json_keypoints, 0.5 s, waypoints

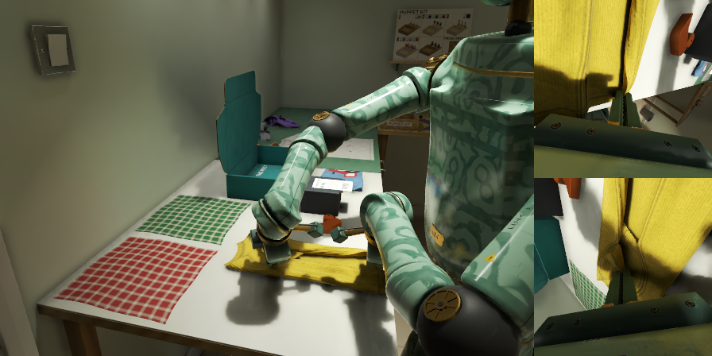R 497 -65 809, 5 -64 -77, -22 74 -63, 3. L 256 -54 806, -17 -60 -78, -19 -76 62, 3. Base. Camera 505 646 1266, 0 -93 -37, -100 0 0
{"right": {"points": [490.9, 11.2, 901.9, 499.8, -73.5, 816.6, 494.7, -56.5, 802.2]}, "left": {"points": [276.5, 17.3, 900.1, 253.4, -62.9, 813.1, 257.7, -45.3, 798.8]}, "base": [0.0, 0.0, 0.000]}

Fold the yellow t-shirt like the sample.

{"right": {"points": [490.1, 9.0, 902.4, 500.9, -81.3, 821.8, 492.6, -53.1, 798.0]}, "left": {"points": [274.5, 13.3, 899.7, 250.0, -72.3, 817.1, 257.0, -43.9, 794.1]}, "base": [0.3, 0.2, 0.000]}
